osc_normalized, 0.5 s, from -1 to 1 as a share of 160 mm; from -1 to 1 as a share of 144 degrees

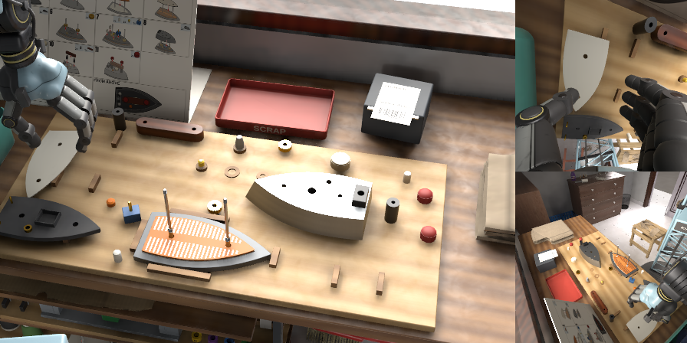R 716 -29 103, -2 -16 -99, -10 -98 16, 74, tips 0 -51 176, 30 48 178, 0 47 178, -30 47 178. Base. Camera -401 -324 1088, 71 -5 -71, -8 -100 -2

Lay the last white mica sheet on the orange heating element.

[0.140, 0.156, -0.114, -0.007, 0.003, -0.060, 0.02, 0.000, 0.000, 0.000, 0.000, 0.000, 0.000, 0.000, 0.000, 0.000, 0.000, 0.000, 0.000, 0.000, 0.000, 0.000]
